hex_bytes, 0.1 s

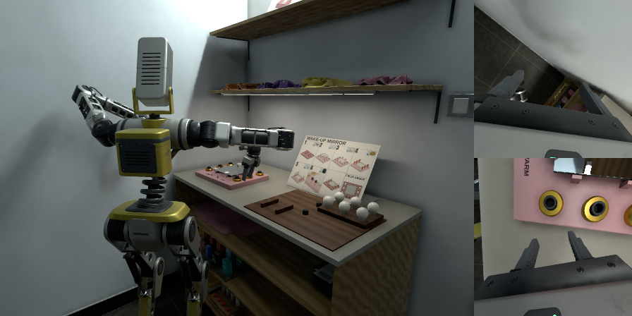R 50 429 1411, -22 97 13, 52 0 85, 58. L -566 325 1504, -30 94 16, 47 0 88, 110. Base. Camera 493, 0 22 97, 100 1 0

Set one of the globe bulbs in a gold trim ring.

6E97E379A7E57D887279B800800800800800800000800800800
